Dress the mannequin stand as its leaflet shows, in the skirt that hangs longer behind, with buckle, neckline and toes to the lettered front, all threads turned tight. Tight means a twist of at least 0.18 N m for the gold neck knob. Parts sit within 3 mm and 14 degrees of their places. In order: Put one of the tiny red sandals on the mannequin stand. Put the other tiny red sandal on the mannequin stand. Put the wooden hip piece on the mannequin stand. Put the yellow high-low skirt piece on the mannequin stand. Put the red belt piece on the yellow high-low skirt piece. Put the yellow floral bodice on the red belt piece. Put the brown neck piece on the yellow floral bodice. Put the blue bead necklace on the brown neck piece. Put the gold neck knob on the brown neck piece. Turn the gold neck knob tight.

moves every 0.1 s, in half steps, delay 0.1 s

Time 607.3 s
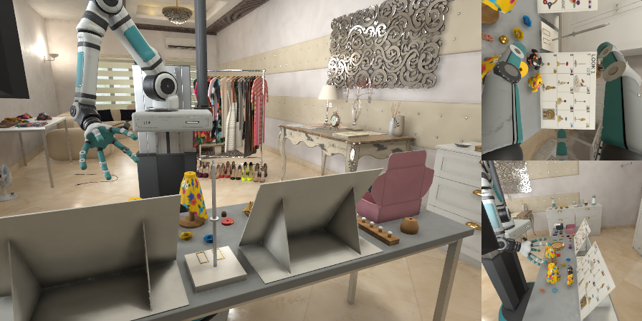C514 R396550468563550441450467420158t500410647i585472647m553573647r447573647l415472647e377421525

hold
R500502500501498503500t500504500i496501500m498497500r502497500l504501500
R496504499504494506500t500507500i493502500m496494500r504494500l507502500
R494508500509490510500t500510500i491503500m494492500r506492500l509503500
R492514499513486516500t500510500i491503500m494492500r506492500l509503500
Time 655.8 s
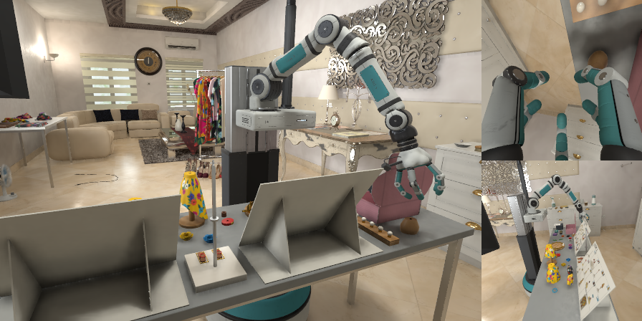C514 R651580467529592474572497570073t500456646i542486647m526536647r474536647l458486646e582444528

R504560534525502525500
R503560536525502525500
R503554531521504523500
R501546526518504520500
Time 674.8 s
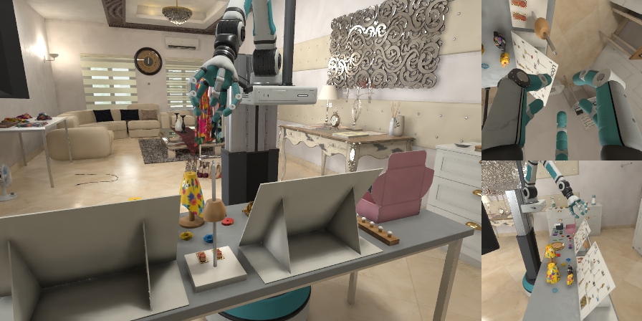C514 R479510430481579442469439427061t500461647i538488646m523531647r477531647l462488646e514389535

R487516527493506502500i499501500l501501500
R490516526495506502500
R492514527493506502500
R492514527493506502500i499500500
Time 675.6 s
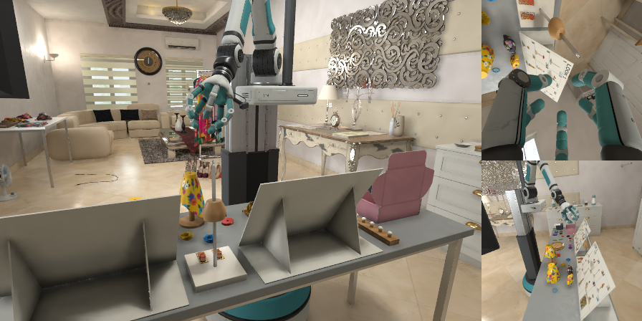C514 R474520445475575439462434435060t500462647i536488646m523530647r478531647l464488646e511389537

R464554581530512488500
R469550574530510488500
R469548569528508487500
R468548571528510487500
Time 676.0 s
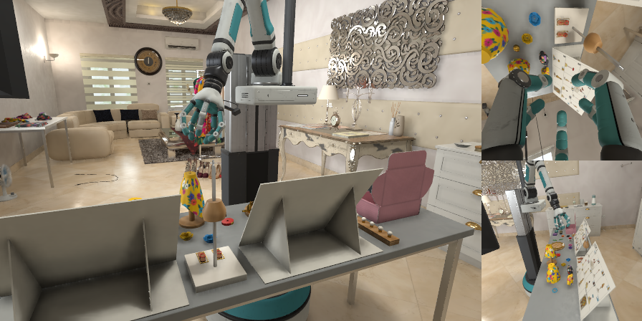C514 R467532461478588458452453426060t500462647i536488646m523530647r478531647l464489646e506391536

R463552578529512486500
R460556581530514484500
R462556580531514482500
R466554577529514481500
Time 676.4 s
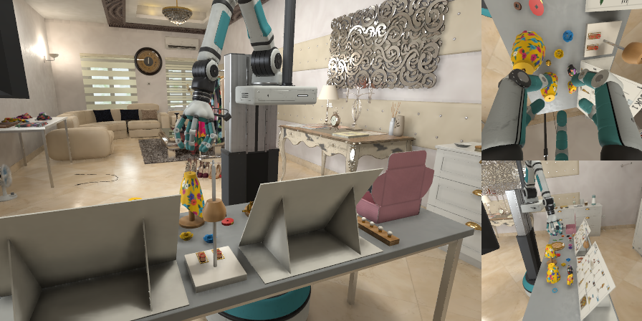C514 R459545479487597480441476423060t500462647i536488646m523530647r478531647l464489646e498395534

R468550571526514482500
R476540557521510485500
R485526537513506490500
R492512520506504496500
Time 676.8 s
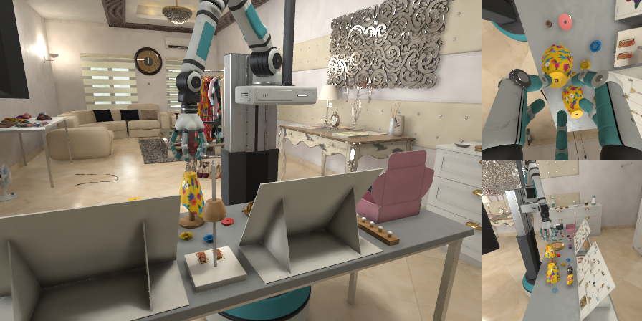C514 R453555493499600498433498426060t500462647i536488646m523530647r478531647l464489646e487402531

R498502510503502499500
hold
hold
hold
hold
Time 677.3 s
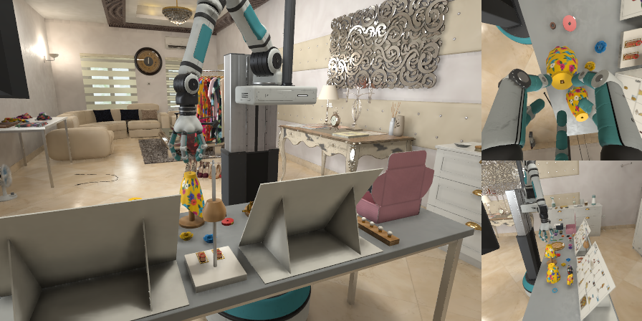C514 R453556495500600500432500427060t500462647i536488646m523530647r478531647l464489646e485404531

R502514501
R502530501
R500544500
R500548500
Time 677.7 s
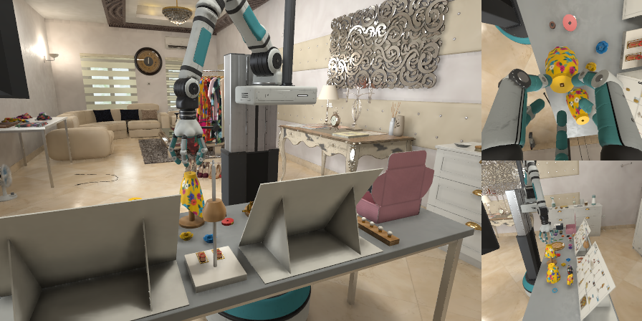C514 R453561494500600500432500427060t500462647i536488646m523530647r478531647l464489646e484406529

R500542500500500500500
R502532501
R502522501
R501514503
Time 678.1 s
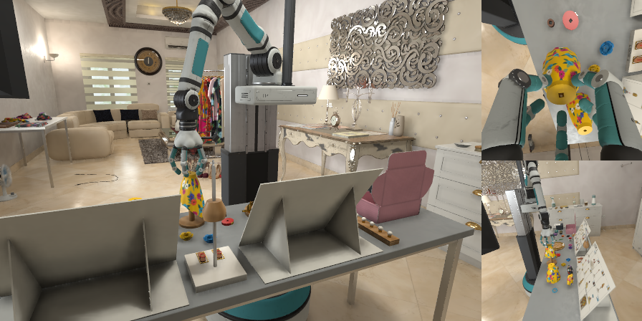C514 R453570494500600500432500427060t500462647i536488646m523530647r478531647l464489646e480413525

R501506503
hold
hold
Rt500502500i499500500m498498500r501499500l501500500
Rt500505500i496501500m496496500r503496500l504501500
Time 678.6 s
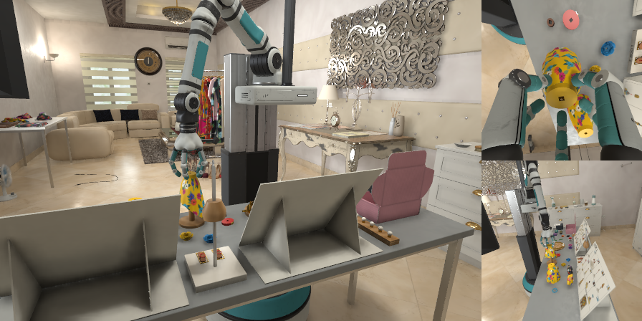C514 R453571494500600500432500427060t500462647i536488646m523530647r478531647l464489646e479415524

Rt500505500m496496500
Rt500505500i496502500m497495500r503496500l504501500
Rt500505500i496502500m497495500r503496500l504501500
Rt500505500i496501500m497495500r503496500l504501500
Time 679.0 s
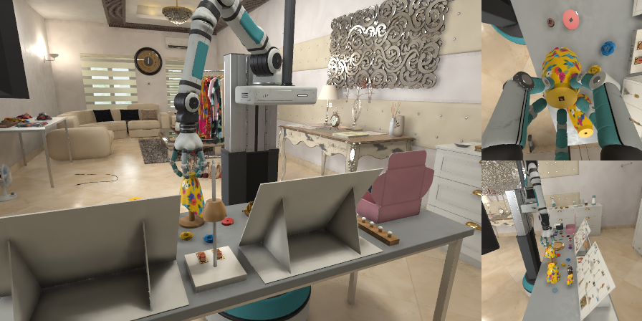C514 R453571494500600500432500427048t500468647i532490646m519525647r481526647l468490646e479415524

Rt500505500i496501500m496495499r503496500l504501500
Rt500500499i496501500m499499499r503496500l499500500
Rt500500499i495501500r503496500l499500500
Rt500502499i499500500m498498499r500499500l501500500
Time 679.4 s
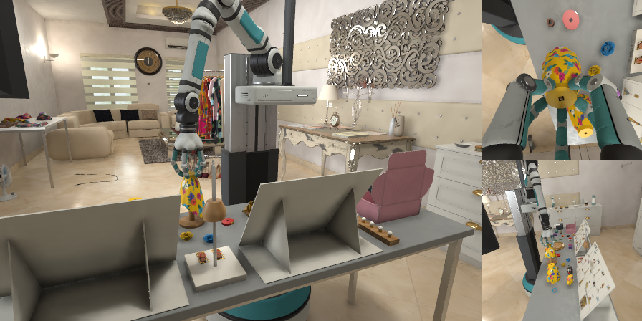C514 R453571494500600500432500427042t500470647i528491647m517524647r484522647l469490647e479415524

Rt500508498i494502497m494492497r504494497l508503498
Rt500513495i487505493m490486493r508489493l515505494
Rt500515493i482506491m488482490r511485490l519506491
Rt500514494
Rl517505492
hold
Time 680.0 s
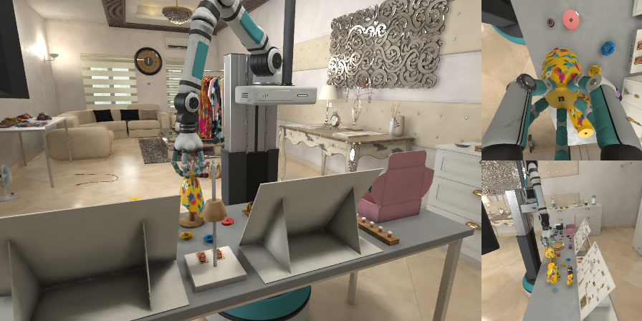C514 R453571494500600500432500427039t500472646i527491646m516523647r485521646l471491646e479415524

Rr510486492
R502496501
R502484501
R501468503500502500500
R501452503500508500500
R501436503500512500500
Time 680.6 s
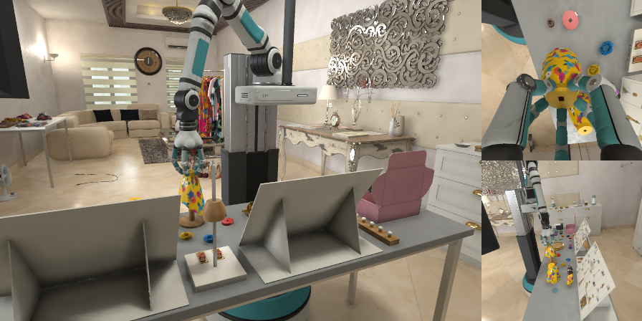C514 R453568494500600500431500428039t500472647i527491646m516523647r485521646l471491646e480412525

R502414501500518500500
R501396503500524500500
R501388503500526500500
R501390503501526498500i484507492m490482491
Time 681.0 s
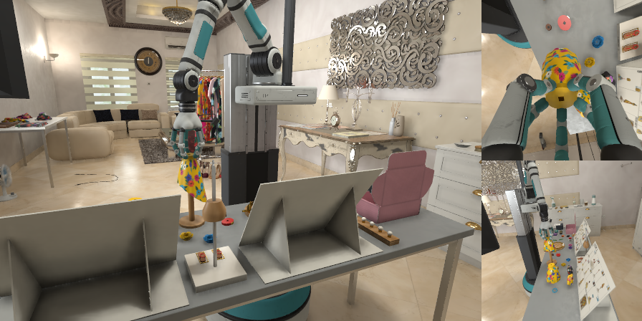C514 R453550494500600500422500438039t500472647i527491646m516523647r485521646l471491646e488400533

R500390500501526498500
R501390498502526501500
R508396486502526501500
R516406465500526500500
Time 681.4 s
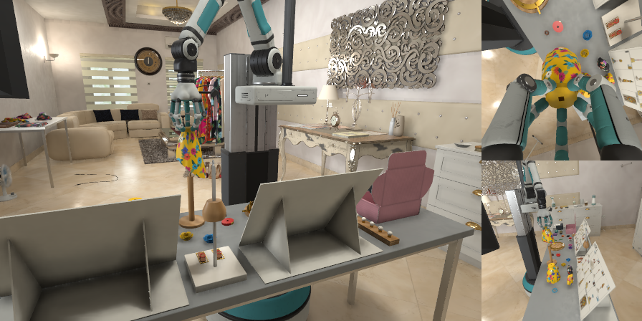C514 R453526494500600500411500454039t500472647i527491646m516523647r485521646l471491646e499389546

R525428437501524498500
R533450414501520498500
R538460403500520500500
R538462403500520500500
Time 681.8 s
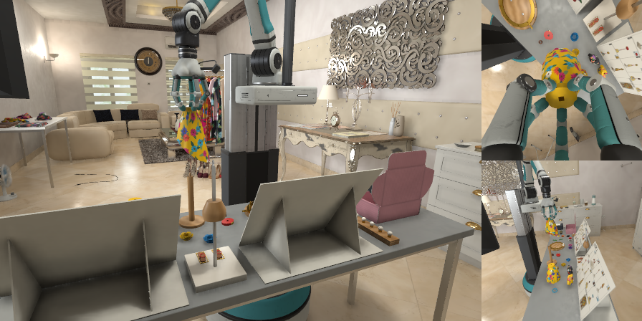C514 R458510481500600500404500471039t500472647i527491646m516523647r485521646l471491646e505386547

R539462406498520499500
R537462405498522499500
R537462405498524499500
R539462406498524499500
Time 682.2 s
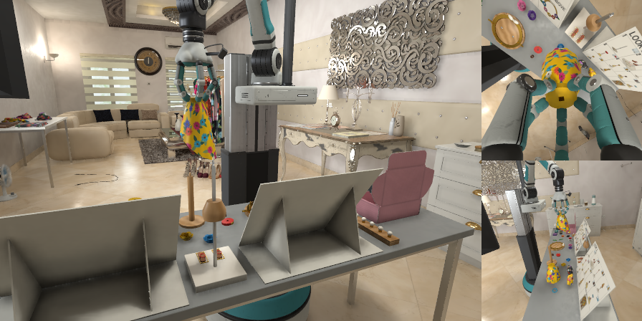C514 R466502460500600501401500487039t500472647i527491646m516523647r485521646l471491646e507389538

R538462408500524500500
R538462408500526500500
R537462405498528499500
R536464409498528499500
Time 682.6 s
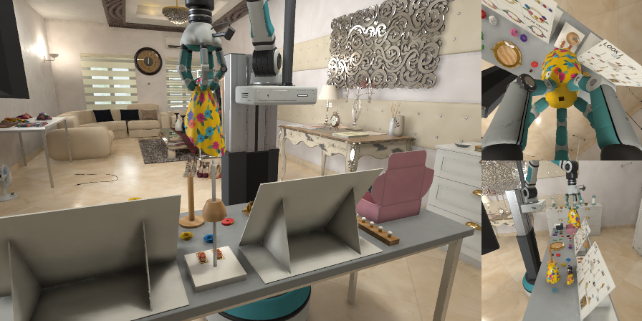C514 R474494438500600501400500507039t500472647i527491646m516523647r485521646l471491646e508396527

R533486421498530499500
R528516434498532499500
R517550462498528499500
R504576489497524501500i484508492r511486492l518504493
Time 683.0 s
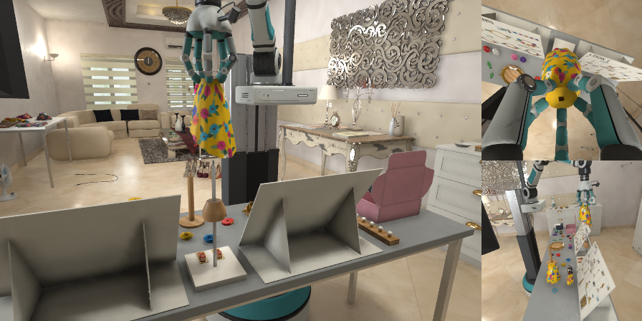C514 R481491420500600501404500529039t500472647i527491646m516523647r485521646l471491646e509406515

R500586504497524501500
R500586506498524499500
R500586504500522500500
R501586503500522500500
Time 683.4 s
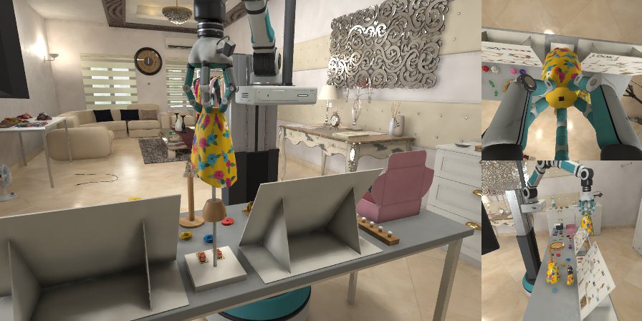C514 R482510418500600500412500547039t500472647i527491646m516523647r485521646l471491646e508412510

R501586503500522500500
R500580504497520501500
R500560504497516501500
R501538503500512500500
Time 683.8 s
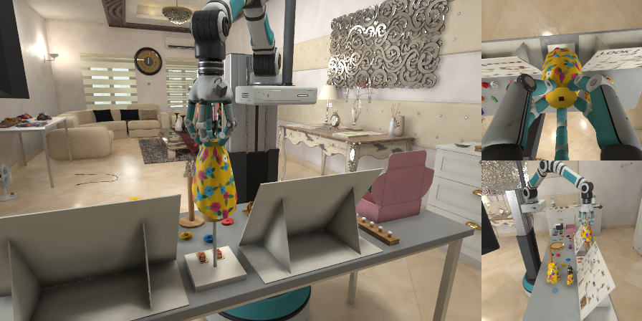C514 R482529418500600501420500561039t500472647i527491646m516523647r485521646l471491646e507419505

R501518503
hold
R501496503497500501500
hold
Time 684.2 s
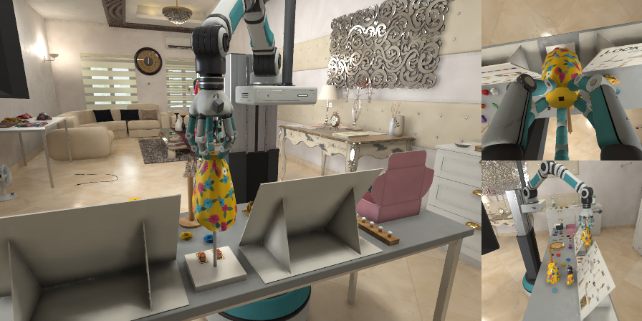C514 R482535418500600501424500565039t500472647i527491646m516523647r485521646l471491646e506422503

hold
R500508504
R500516506
R500522506
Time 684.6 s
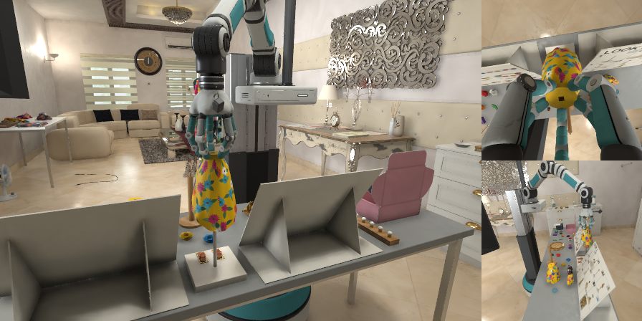C514 R482535418500600500424500565039t500472647i527491646m516523647r485521646l471491646e506422504

R501522503
R501522503m491482491l518504491
R501522503
R501530503
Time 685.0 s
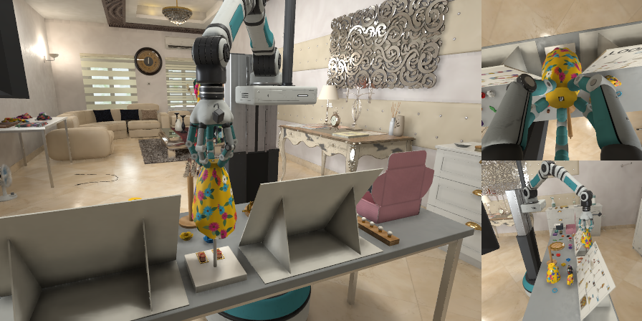C514 R482541419500600500424500565039t500472647i527491646m517523647r485521646l471491646e506424502

R501538503
R501546503
R501546503
R501546503
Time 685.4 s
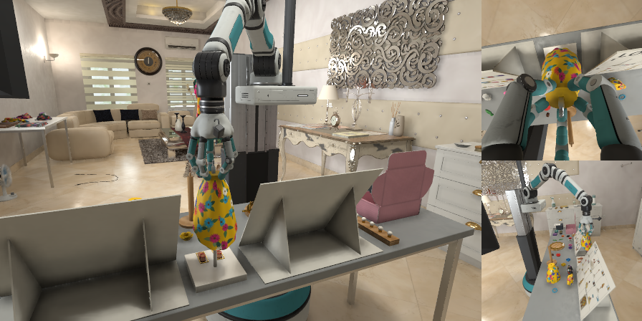C514 R482550419500600500424500565039t500472646i527491646m517523647r485521646l471491646e505429500

R501546503
R501540503
R501530503
R501516503
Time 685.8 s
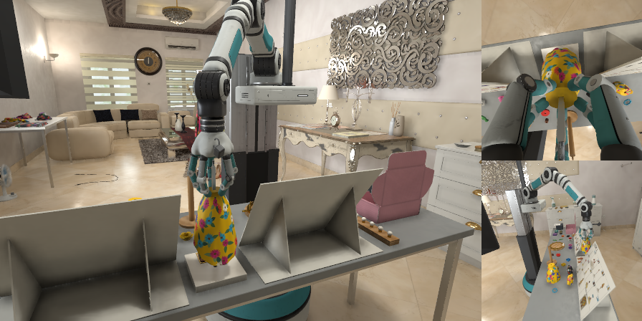C514 R482560419500600500424500565039t500472647i527491646m517523647r485521646l471491646e504436497

R501504503
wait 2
Rt500507497i491504496m495490496r505493496l509502496
Rt500501500i499500500m500499500r500499500l501500500
Rt500499500i501500500m500501500r500501500l499500500
hold
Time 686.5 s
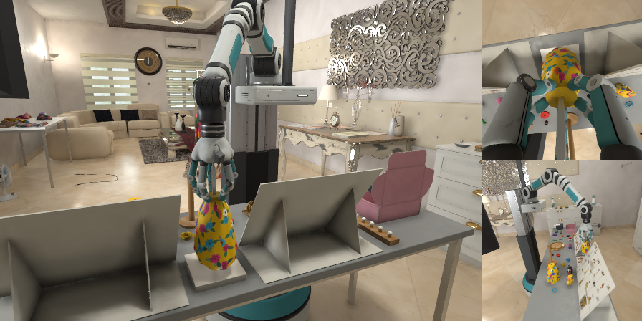C514 R482562419500600500424500565041t500471647i528491647m517524647r485522647l470491646e504437497

Rt500499499i501500499m500500499r500500499
Rm501500499r499500499l499499499
Rt500495500i505499500m503503500r497504500l496498500
Rt500492500i508498500m506507499r493509500l492497500
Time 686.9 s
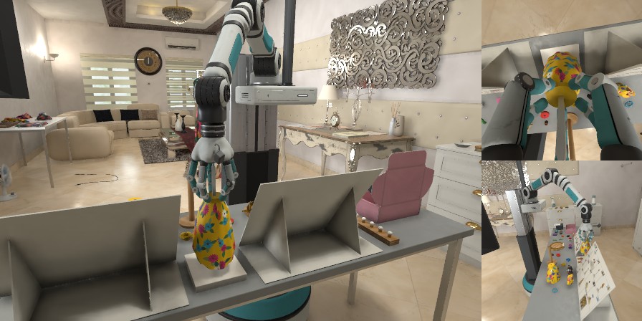C514 R482562419500600500424500565044t500470646i529490646m518525647r484523646l469490646e504437497

Ri506498501m504506500r494508501l494498501
Rm502503500r496505500l497499500
Rr499501500l501500500
Rl501500500
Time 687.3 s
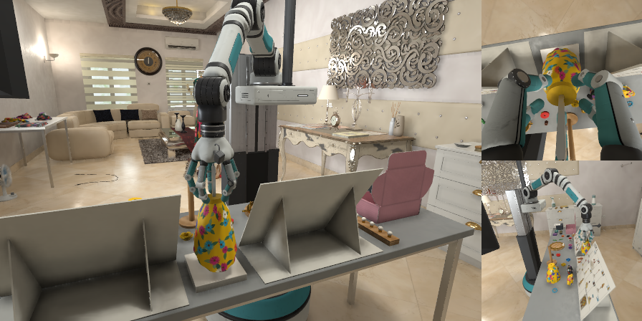C514 R482562419500600500424500565060t500462646i536488647m522531647r478531647l463488646e504437497

R501486503
R501466503
R501440503
R499416502
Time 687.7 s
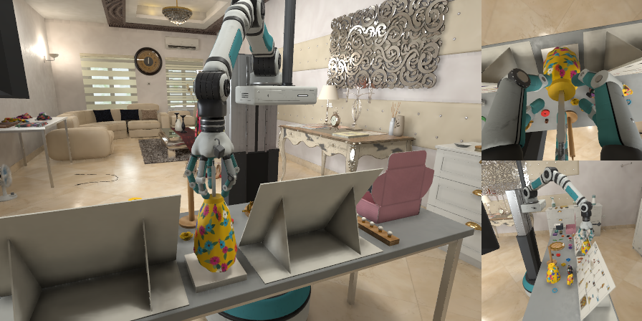C514 R482558419500600500424500565060t500462646i536488647m522531647r478531647l464488646e504435497

R499404502
R502406501
R502422501
R501446503
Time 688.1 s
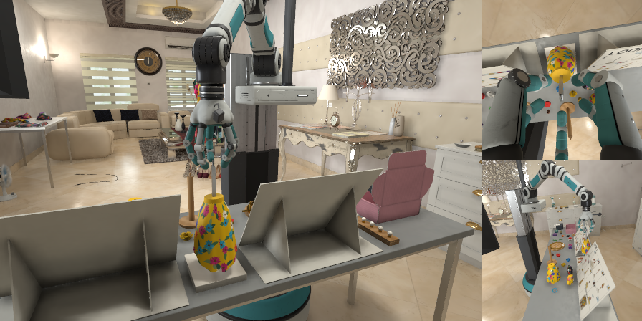C514 R482538418500600499424500565060t500462646i536488647m522531647r478531647l464488646e506424502

R499470502
R499488502
hold
hold
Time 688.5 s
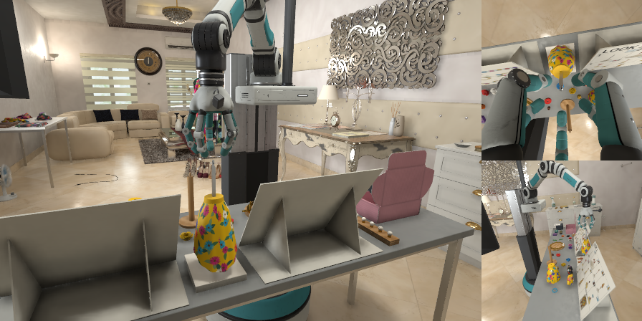C514 R482533418500600500424500565060t500462646i536488647m522531647r478531647l464488646e506420504

R500498517493500502500
R498500533486502503500
R497500551478502507500
R495502562473504509500
